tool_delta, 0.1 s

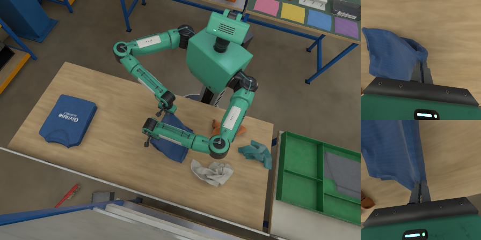R -3 1151 511, 0 100 0, -91 0 42, 4. L -88 1153 340, 0 100 -1, -91 0 42, 5. Base. Camera 2123, 7 93 37, 100 -8 0

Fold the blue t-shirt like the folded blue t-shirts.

R500500491500500500496 L500500490500500500495
